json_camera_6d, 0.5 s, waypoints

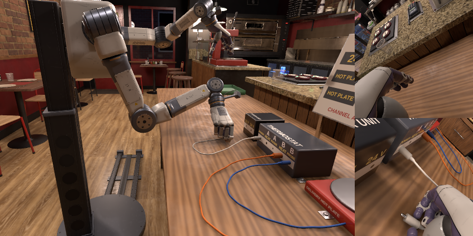R 187 92 845, -2 95 32, 23 31 -92, 7, tips 17 31 106, 18 63 107, 6 43 74, -10 40 66, -21 39 59. L 216 -320 1029, -2 95 32, -93 10 -35, 96, tips 15 12 123, 21 -106 124, 4 -106 125, -13 -107 122, -28 -104 102. Base. Camera 347, 2 -95 -32
{"right": {"position": [0.187, 0.092, 0.845], "rotation": [0.972, -0.053, 0.230, 0.235, 0.312, -0.921], "gripper": 0.007, "thumb": [0.017, 0.031, 0.106], "index": [0.018, 0.063, 0.107], "middle": [0.006, 0.043, 0.074], "ring": [-0.010, 0.040, 0.066], "little": [-0.021, 0.039, 0.059]}, "left": {"position": [0.216, -0.320, 1.029], "rotation": [0.365, 0.301, -0.881, -0.931, 0.099, -0.352], "gripper": 0.096, "thumb": [0.015, 0.012, 0.123], "index": [0.021, -0.106, 0.124], "middle": [0.004, -0.106, 0.125], "ring": [-0.013, -0.107, 0.122], "little": [-0.028, -0.104, 0.102]}, "base": [0.000, 0.000, 0.000]}

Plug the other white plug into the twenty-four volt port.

{"right": {"position": [0.187, 0.093, 0.846], "rotation": [0.972, -0.052, 0.230, 0.235, 0.313, -0.920], "gripper": 0.002, "thumb": [0.018, 0.033, 0.106], "index": [0.018, 0.059, 0.109], "middle": [0.007, 0.043, 0.074], "ring": [-0.010, 0.041, 0.065], "little": [-0.021, 0.039, 0.059]}, "left": {"position": [0.216, -0.320, 1.029], "rotation": [0.364, 0.301, -0.881, -0.931, 0.099, -0.351], "gripper": 0.096, "thumb": [0.015, 0.012, 0.123], "index": [0.021, -0.106, 0.124], "middle": [0.004, -0.106, 0.125], "ring": [-0.013, -0.107, 0.122], "little": [-0.028, -0.104, 0.102]}, "base": [0.000, 0.000, 0.000]}
